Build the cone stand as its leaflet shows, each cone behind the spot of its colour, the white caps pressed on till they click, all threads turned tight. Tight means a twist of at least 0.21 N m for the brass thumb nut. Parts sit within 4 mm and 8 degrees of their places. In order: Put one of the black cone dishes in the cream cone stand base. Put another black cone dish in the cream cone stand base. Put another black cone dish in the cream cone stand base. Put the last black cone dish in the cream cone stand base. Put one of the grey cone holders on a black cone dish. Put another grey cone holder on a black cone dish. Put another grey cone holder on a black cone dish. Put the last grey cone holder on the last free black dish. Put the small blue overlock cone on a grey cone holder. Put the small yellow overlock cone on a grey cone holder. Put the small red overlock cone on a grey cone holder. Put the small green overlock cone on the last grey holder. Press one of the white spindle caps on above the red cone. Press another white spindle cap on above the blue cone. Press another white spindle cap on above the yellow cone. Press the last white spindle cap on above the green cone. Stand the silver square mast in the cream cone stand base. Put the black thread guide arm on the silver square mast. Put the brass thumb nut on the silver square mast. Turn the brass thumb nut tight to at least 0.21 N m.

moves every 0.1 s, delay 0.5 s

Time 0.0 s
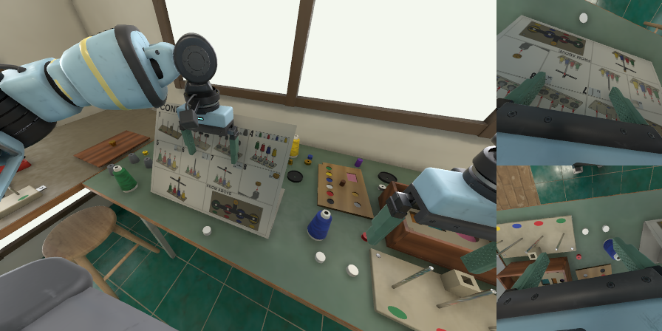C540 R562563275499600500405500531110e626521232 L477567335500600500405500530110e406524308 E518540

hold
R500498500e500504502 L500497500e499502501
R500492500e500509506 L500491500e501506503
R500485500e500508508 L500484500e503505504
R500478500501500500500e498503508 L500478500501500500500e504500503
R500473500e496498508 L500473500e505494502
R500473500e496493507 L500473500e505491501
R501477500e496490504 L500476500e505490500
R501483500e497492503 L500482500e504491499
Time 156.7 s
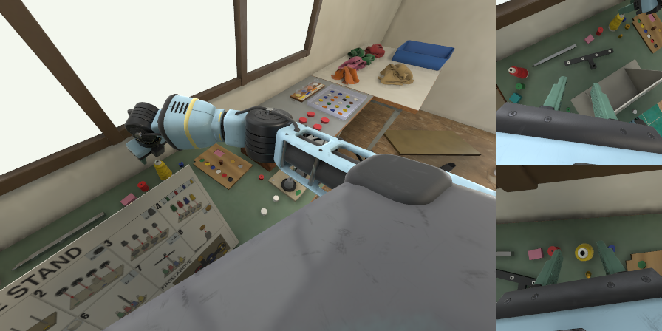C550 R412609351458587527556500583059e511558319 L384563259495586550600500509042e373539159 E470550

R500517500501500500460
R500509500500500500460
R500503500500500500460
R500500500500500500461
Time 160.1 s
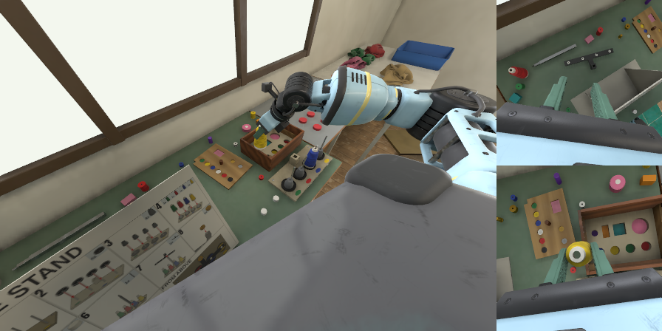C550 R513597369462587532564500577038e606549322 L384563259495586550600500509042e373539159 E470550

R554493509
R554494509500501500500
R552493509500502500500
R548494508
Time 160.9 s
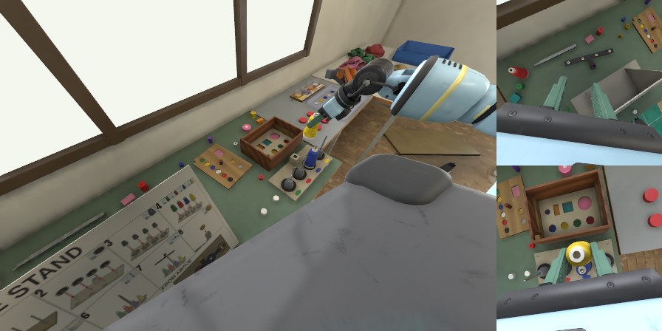C550 R561591377463587534568500573038e630542298 L384563259495586550600500509042e373539159 E470550

hold
hold
hold
R501511501
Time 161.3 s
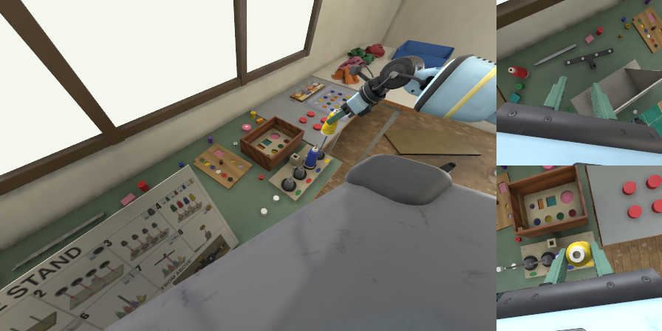C550 R576590380464586535569500572038e634541292 L384562259495586550600500509042e373539159 E470550

R502522502
R502533502
R501539501
R500537499
R500530499
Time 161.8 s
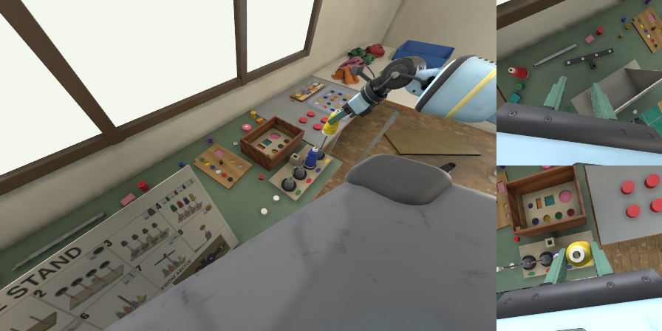C550 R577590380464587535569500572038e634541292 L384562259495586550600500509042e373539159 E470550

R500525500
R500524500
R499522500
R500520500
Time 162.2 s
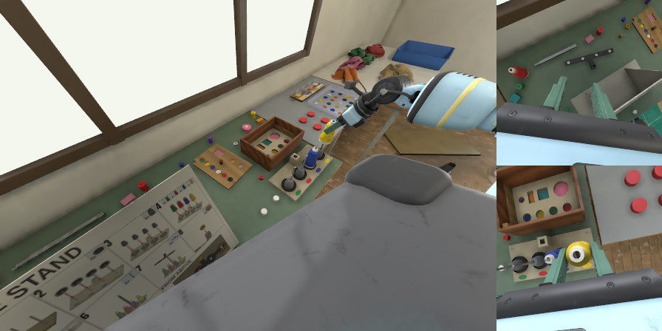C550 R578603381464587534569500572038e633541294 L384562259495586550600500509042e373539159 E470550

R500515500
R500510499
R500504500
R500501500
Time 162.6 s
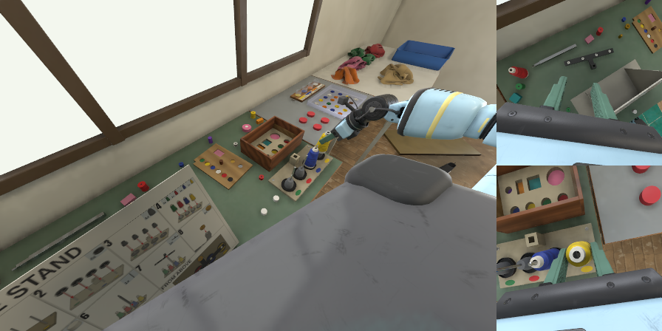C550 R578616380464587535569500572038e632543296 L384562259495586550600500509042e373539159 E470550

hold
hold
R500501500500500500513
hold
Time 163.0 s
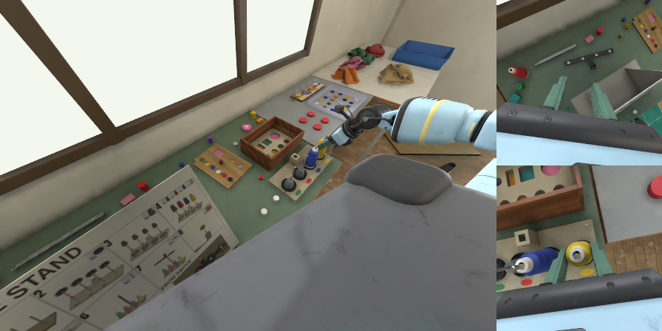C550 R578623380464587535569500572038e630544298 L384562259495586550600500509042e373539159 E470550

hold
hold
R500494500 L495503500500498500518
R500484500 L487510500500496500500
R497471498 L476518500500492500500
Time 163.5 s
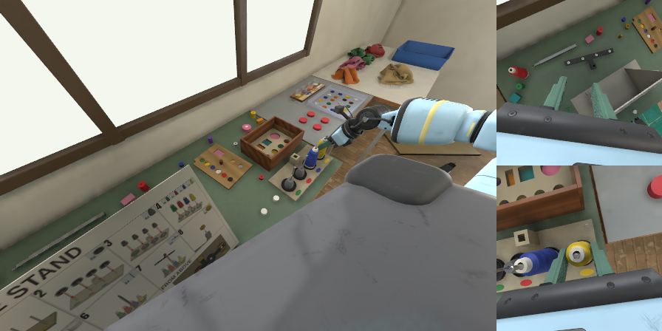C550 R578623380464586535570500572040e630544298 L384562259495586550600500509042e373539159 E470550

R493460495500499500500 L466525500500489500500
R487456490 L460529500500487500500
R480458485500498500500 L458531500500486500500
R474462481500497500500e504498494 L457530500500486500500
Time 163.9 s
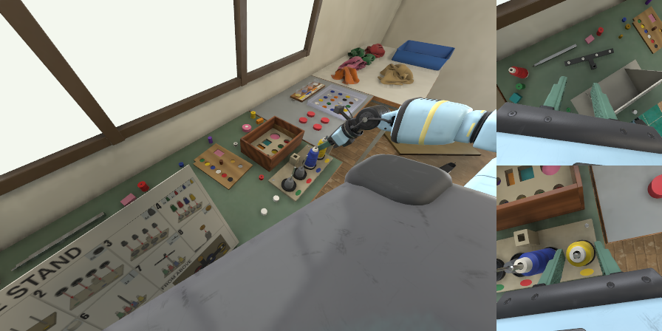C550 R577622380464587535569500572051e631544297 L383563259494586550599500510042e373539159 E470550

R470467477499497500500e502501497 L457530500500486500500
R468469476499497500500 L458531500501486500500
R467471476500497500500 L458531500501486500500
R467470476500496500500 L458531500500486500500
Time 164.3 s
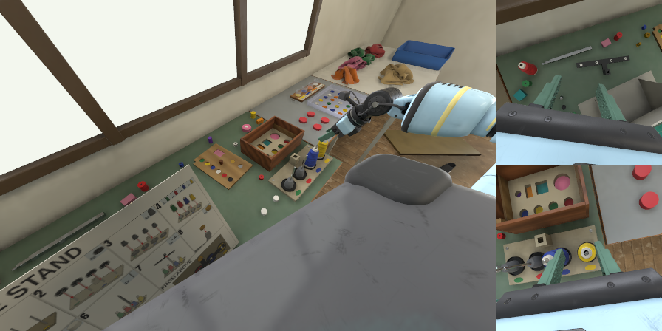C550 R574606378464586535569500572051e633541293 L370573259487587548597500525060e374541156 E470550

R467470475500496500500 L458530500500486500500
R466471475500497500500 L458530500500486500500
R467471476500497500500 L459529500500486500500
R467471476499496500500 L467527500500488501500
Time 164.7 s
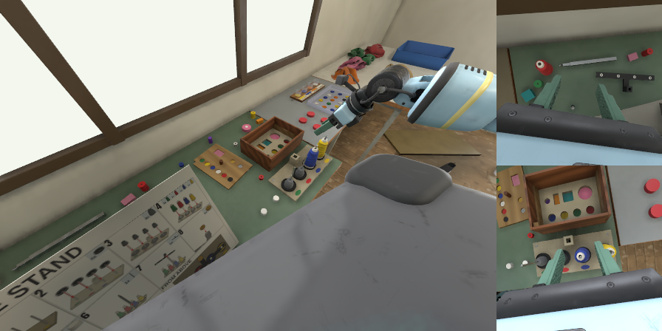C550 R562591368462587533566500575051e634541292 L351587258478587545589500545060e374543157 E470550

R468471476499496501500 L479522500500492501500
R473475480500497501500 L489514500
R480482485 L496505500501499500500
R488489491500499500500
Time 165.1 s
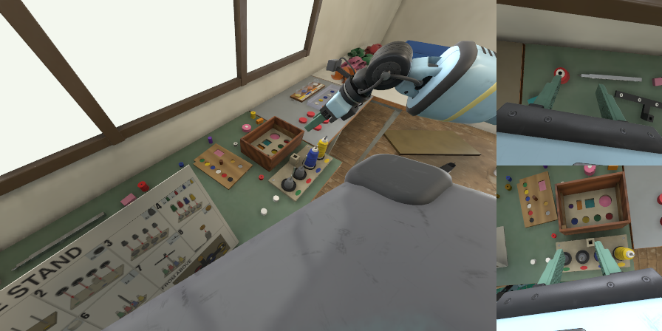C550 R547578357461587531562499579051e632541295 L333601258469587539578500562060e372545163 E470550

hold
hold
hold
L500509498
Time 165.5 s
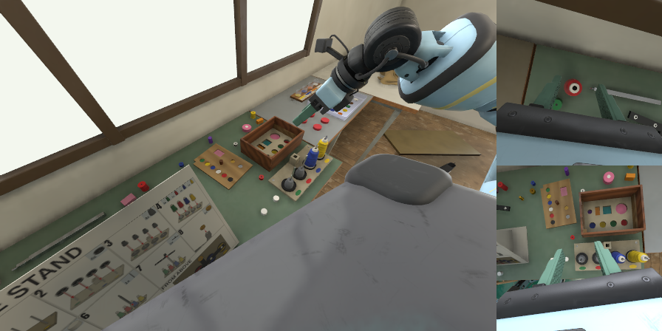C550 R534565347459586529558500582051e626541304 L323610257464587535570500571060e371547168 E470550

R499500500 L500520497e499500503
L500528498
L499530500
L500529499
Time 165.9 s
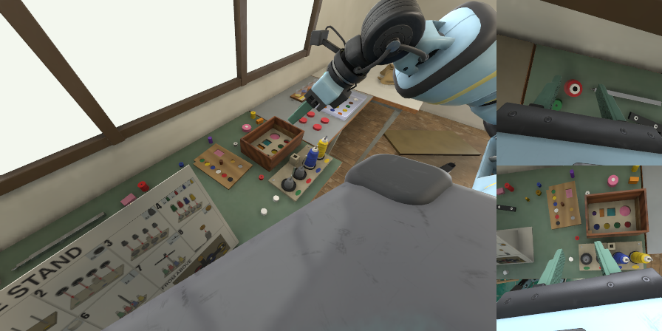C550 R531563345459587529557500582051e624540307 L323610258464587535570500572060e370547168 E470550

L500521500500499500460
L501512500500500500460
L500505500500500500460
L499501499500500500460
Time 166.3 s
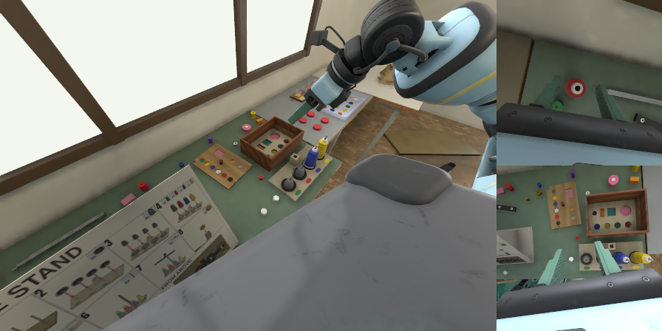C550 R531563345459587528557500582051e624540307 L323617257464586535570500572060e370548169 E470550

L500501500500500500490
L500501500500500500490
L500501500500500500490
hold
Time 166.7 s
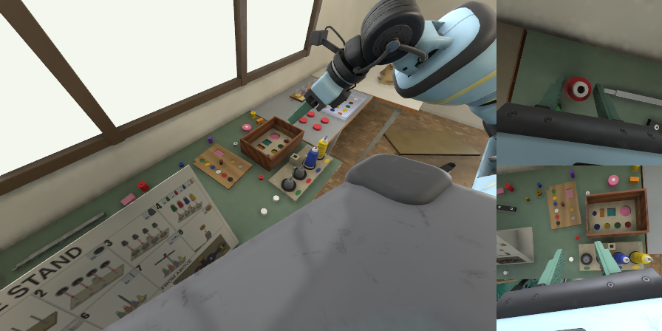C550 R531563345459587528557500582051e624540307 L323627257465587535570500572044e370550171 E470550

hold
L502491501
R500500500 L507481505
L518476515
L529480523
L536483529
L539485531499500500500
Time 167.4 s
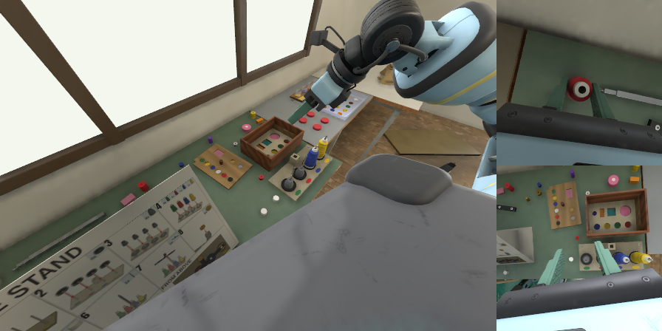C550 R531563345459587528557500582051e624540307 L323627257464587535570500572038e370550171 E470550

L540486531e496498524
L540486531e497498526
L540485530e498499528
L541486528e498497528
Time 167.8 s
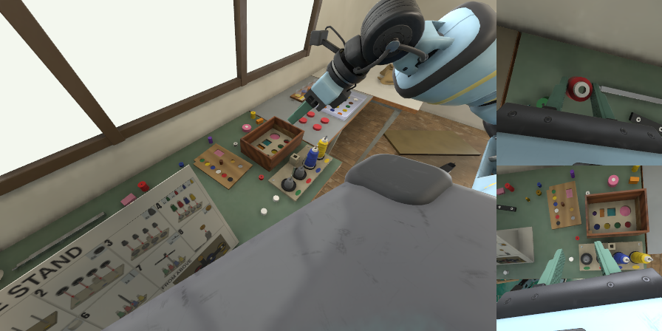C550 R531563345459587529557500582051e624540307 L330619262464587535570500572038e370549172 E470550

L542487528
L542486527
L543485527
L543486526
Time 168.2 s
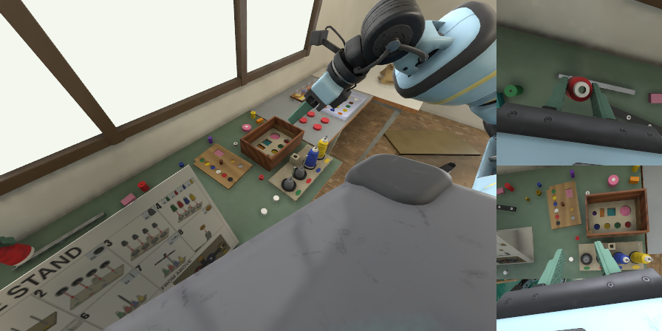C550 R531563345459587528557500582051e624540307 L347613276464587535570500572038e368549182 E470550

L544486525
L544486524e509494539
L544486523500501500500e511492539
L545486523
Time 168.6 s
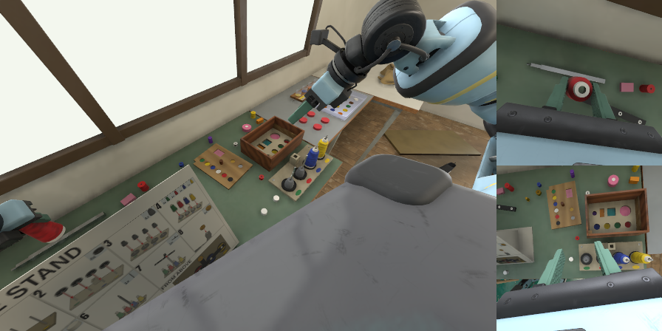C550 R531562345459587529557500582051e624540307 L366606288464587535570500572038e368548195 E470550

L545487522
L545486521
L546486520
L547486520e525491540
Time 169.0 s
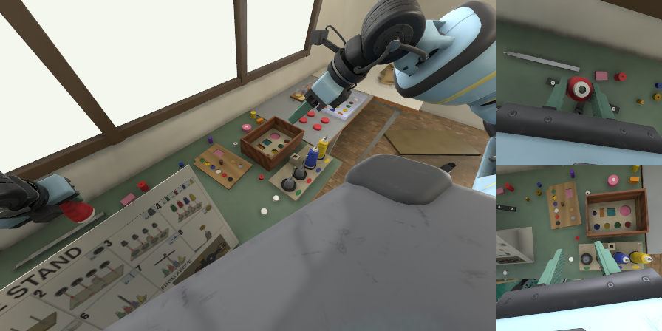C550 R531562345459587528557500582051e624540307 L385600300464587535569500572038e371547211 E470550

L547486519e527489538
L547487518
L547486517
L547486516
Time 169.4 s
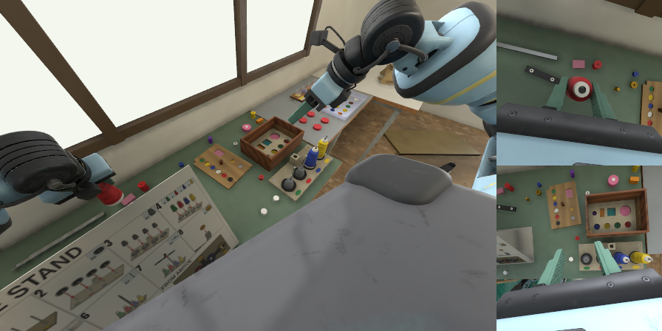C550 R531563345459587528557500582051e624540307 L404594310464587535570500571038e377545229 E470550

L547487516
L545487515
L535490512
L523493508
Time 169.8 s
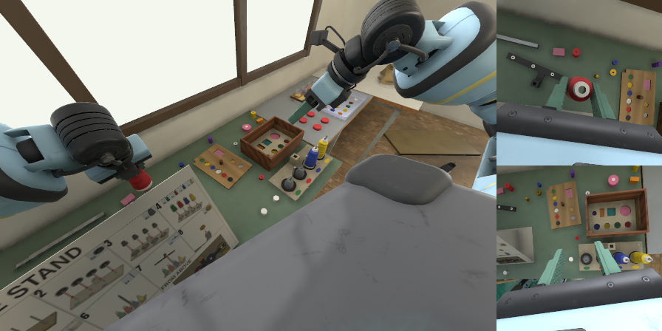C550 R531563345459587529557500582051e624540307 L425588318464587535570500571038e389541245 E470550

L512497504
hold
hold
hold
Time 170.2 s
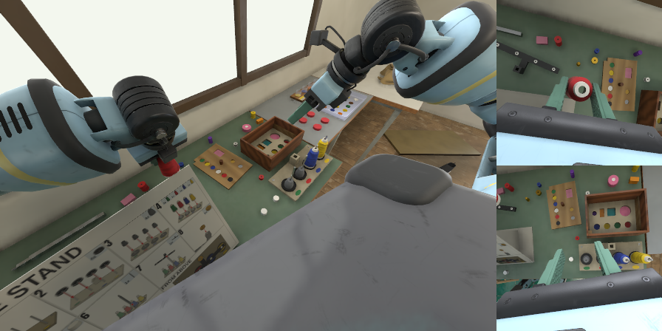C550 R531563345459587529557500582051e624540307 L445582325465587535570500572038e404538258 E470550

L500500500499500501500
B499498500
L500500500500500500500 B498496500
B498492500
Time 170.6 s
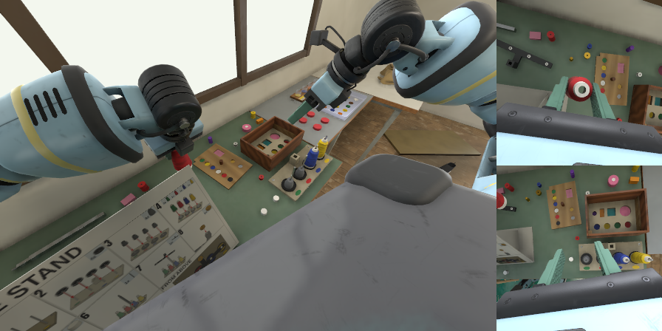C550 R531563345459587528557500582051e624540307 L452580327465587535570499571038e410537262 E470550

B497489500
B496485500
B495482500
B494480500
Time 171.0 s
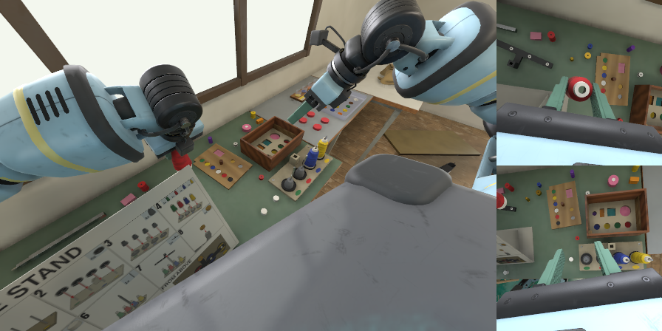C550 R531563345459587529557500582051e624540307 L452580327464587535570501571038e410537262 E470550

B493477499
L500499500 B493475499
B492472500
B492470500
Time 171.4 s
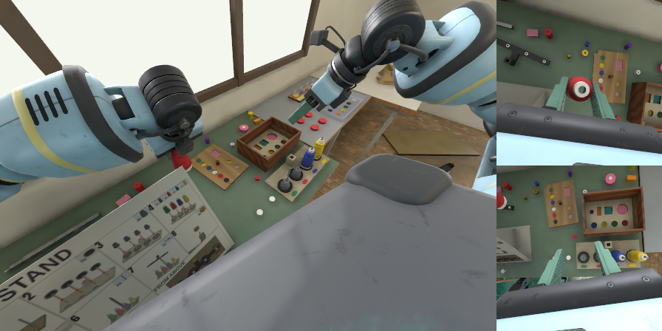C550 R531563345459587529557500582051e624540307 L452580327464587535570500571038e410537262 E470550

B491468499
B490466499
B490464500
B490463500
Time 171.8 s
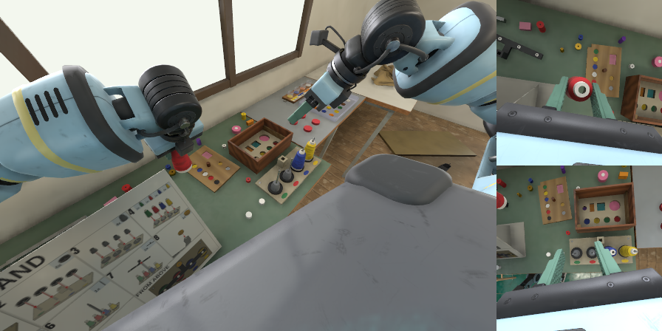C550 R531562345459587529557500582051e624540307 L452580327464587535570500571038e410537262 E470550

B489463499
B489462499
B489461499
L500500500 B489461499
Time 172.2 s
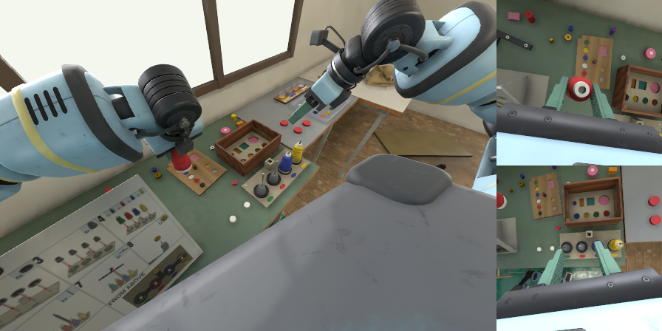C550 R531563345459587528557500582051e624540307 L452580327464587535570500571038e410537262 E470550

B489461499
B489462500
B489462500
B489463499
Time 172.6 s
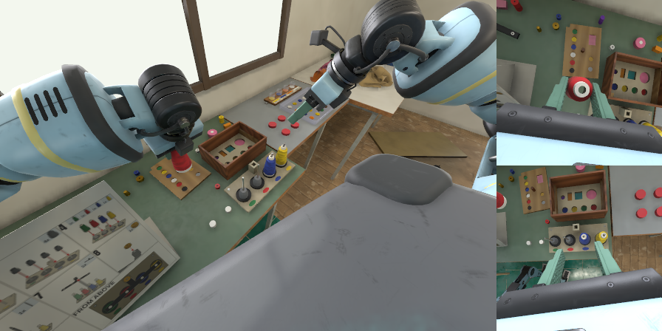C550 R531563345459587528557500582051e624540307 L452580327464587535570500571038e410537262 E470550

B490464499
B491466500
B491468500
B491470499
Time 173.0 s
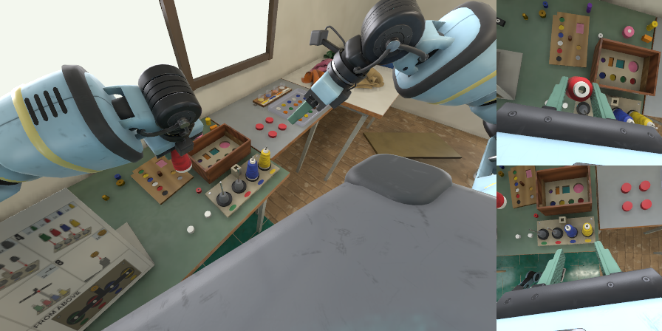C550 R531563345459587528557500582051e624540307 L452580327464587535570500571038e410537262 E470550

B492471499
B493474500
B493477500
B494479500
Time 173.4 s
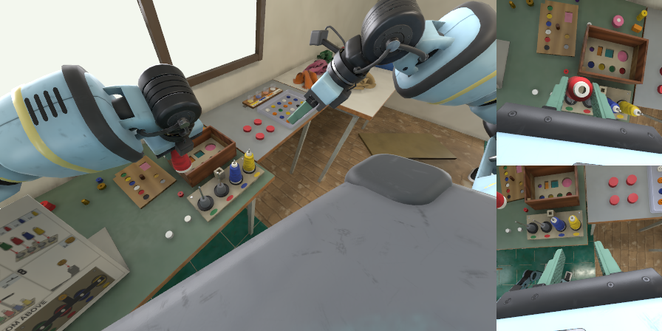C550 R531563345459586528557500582051e623540307 L452580327464587535570500571038e410537262 E470550

B495482499
B496485499
B497488500
B498492500
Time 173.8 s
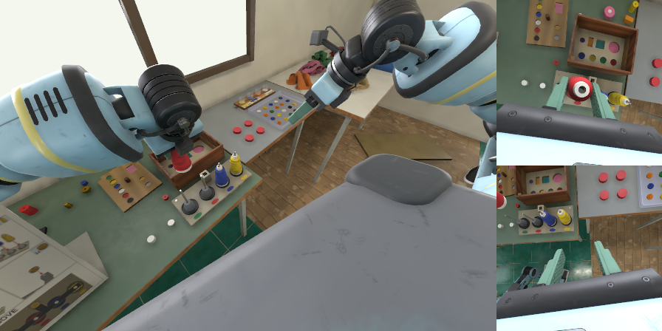C550 R531563345459586528557500582051e623540307 L452580327464587535570500571038e409537262 E470550

B498495500
hold
hold
hold
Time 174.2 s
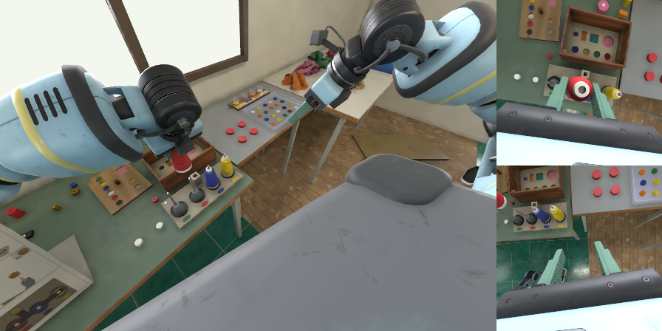C550 R531563345459586528557500582051e623540307 L452580327464587535570500571038e410537262 E470550

hold
hold
hold
L496511500
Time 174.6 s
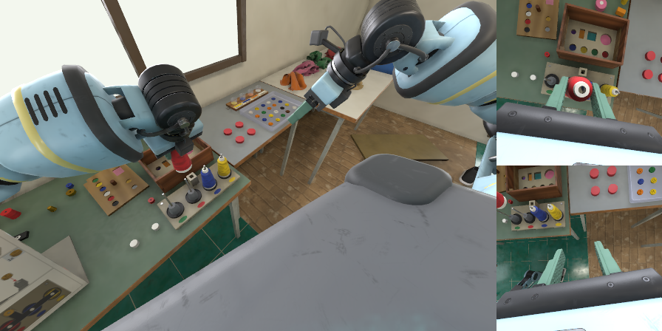C550 R531563345459587528557500582051e624540307 L452580327464587535570500571038e410537262 E470550

L492522500500499500500
L492527500
L494522501501499500500
L497513500
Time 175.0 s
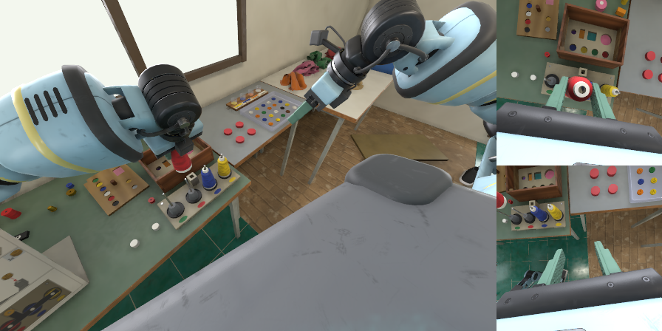C550 R531563345459587528557500582051e624540307 L452580327464587535570500571038e410537262 E470550

hold
hold
hold
L499510498
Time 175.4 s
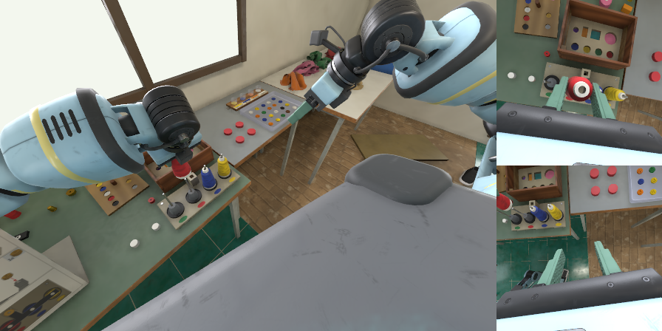C550 R531563345459587528557500582051e624540307 L449589327464587535569500572038e408541261 E470550

L499522497
L500533497
L500538499
L500536500
L500530501
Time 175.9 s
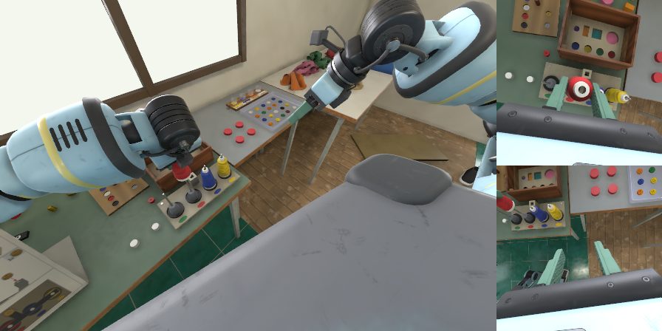C550 R531563345459587529557500582051e624540307 L449591327464586535569500572038e408543261 E470550

L500526500
L500524500
L500522500
L500519500
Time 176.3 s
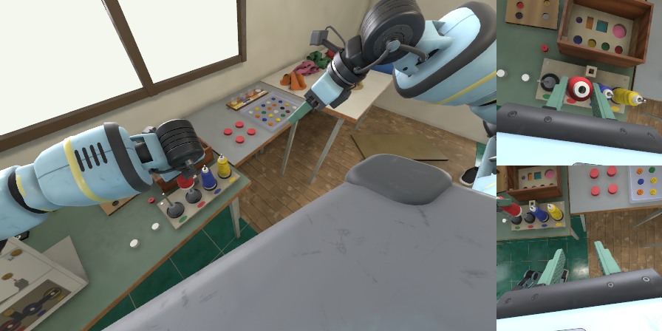C550 R531563345459587528557500582051e624540307 L448604326464586535569500572038e407551260 E470550

L500515499
L500510500
hold
L500501500
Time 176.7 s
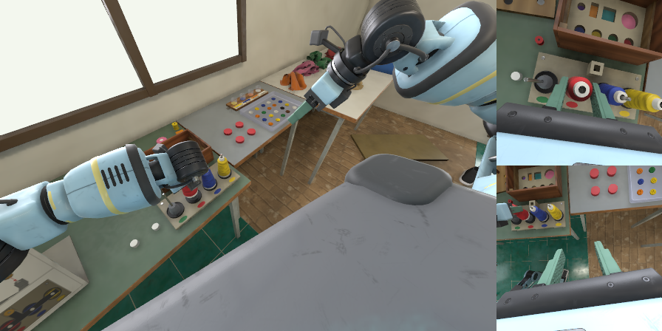C550 R531563345459587529557500582051e624540307 L448616326464586535569500572038e408557260 E470550

hold
hold
L500501500499500500514
hold
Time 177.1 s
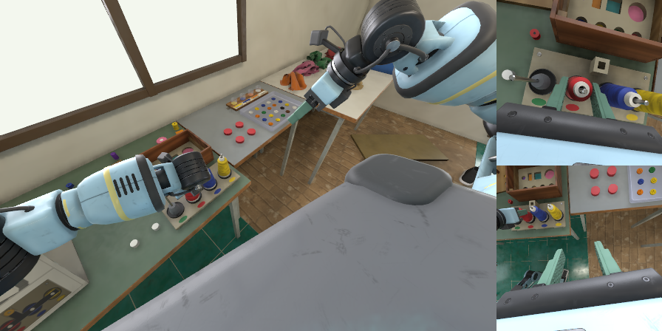C550 R531563345459587529557500582051e624540307 L448623326464586535569500572038e409561259 E470550

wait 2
L500493500
L500481500e497487502
L500467500e496479502
L500455500
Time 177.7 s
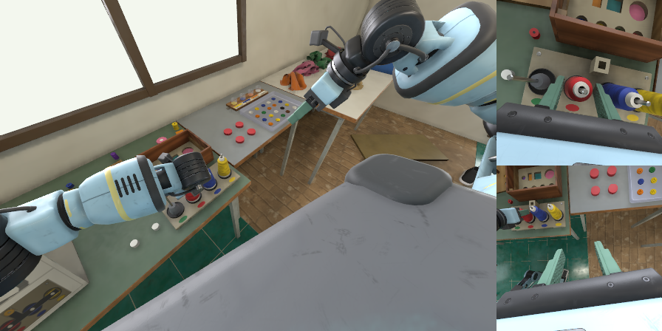C550 R531563345459587528557500582051e624540307 L448623326464586535569500572052e409561259 E470550

L500447499
L500446499
L498445498
L494447496500499500500
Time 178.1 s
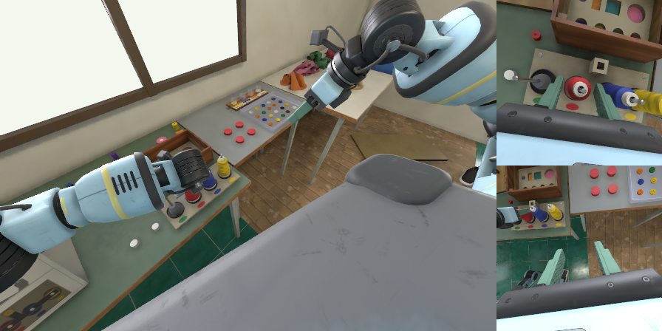C550 R531562345459587528557500582051e624540307 L448620326464587535569500572052e409558260 E470550

L485454489500498500508e487471491
L473466479500497500500e477468481
L462479472500496500500e468477472
L457490469500495500500e465491468
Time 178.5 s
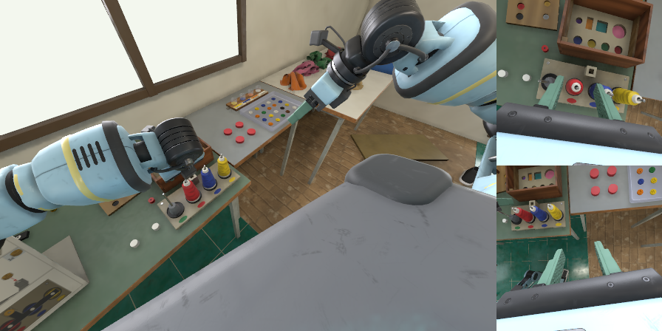C550 R531563345459587528557500582051e624540307 L448598326464587535569500572052e407547260 E470550

L455499467499495500500e465500465
L455500467499495500500
L456499467500495500500
L456501466500495500500
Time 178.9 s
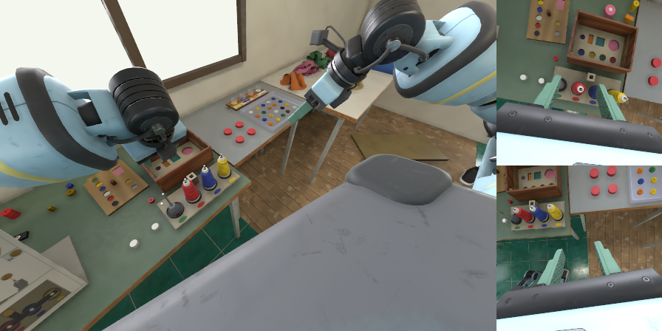C550 R531563345459587528557500582051e624540307 L442578321463586534567500574060e401534255 E470550

L456500466499495500500
L457500465499494500500
L458500464500494500500e481501451
L459500463500495500500e484501449
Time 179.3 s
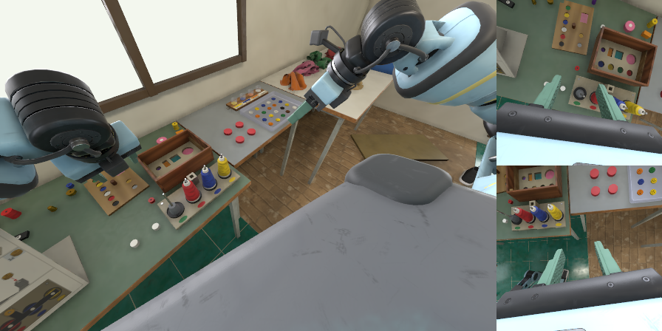C550 R531563345459586529557500582051e624540307 L423576307461586531562500579060e385533240 E470550

L460500462500495500500e488502448
L460500461500495500500
L461499461500495500500
L461501461499495500500
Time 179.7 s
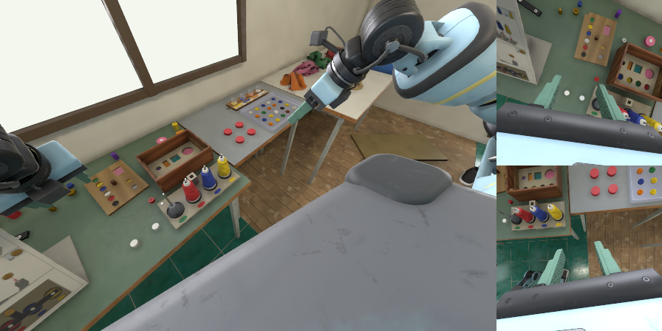C550 R531563345459586528557500582051e624540307 L403576292459587528555500583060e374535220 E470550

L461500461499495500500
L462499460500494500500
L463500459500494500500
L464500458500495500500
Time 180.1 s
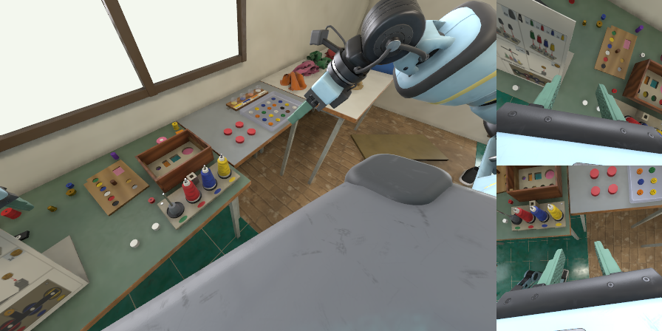C550 R531562345459586529557500582051e624540307 L386575275457586525549499587060e368536197 E470550

L465500457500495501500
L466499457500494501500
L467500456500494500500
L468500456500495500500
